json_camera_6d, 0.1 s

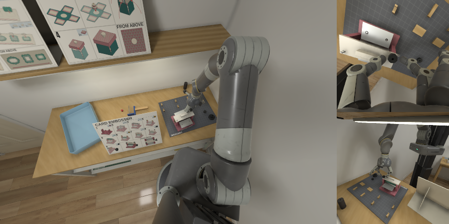R 183 -26 967, -1 48 88, 74 -58 33, 36, tips 0 -31 175, 30 118 162, 0 29 178, -30 117 163. Base. Head 20 61. Camera 977, 0 -49 -87
{"arm": {"position": [0.183, -0.026, 0.967], "rotation": [-0.669, -0.654, 0.354, 0.744, -0.584, 0.325], "gripper": 0.036, "thumb": [0.000, -0.031, 0.175], "index": [0.030, 0.118, 0.162], "middle": [0.000, 0.029, 0.178], "ring": [-0.030, 0.117, 0.163]}, "base": [0.000, 0.000, 0.000], "head": [0.353, 1.058]}

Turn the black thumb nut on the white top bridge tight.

{"arm": {"position": [0.183, -0.027, 0.964], "rotation": [-0.945, -0.290, 0.150, 0.326, -0.825, 0.462], "gripper": 0.037, "thumb": [0.000, -0.031, 0.175], "index": [0.030, 0.124, 0.158], "middle": [0.000, 0.029, 0.177], "ring": [-0.030, 0.124, 0.157]}, "base": [0.000, 0.000, 0.000], "head": [0.352, 1.058]}
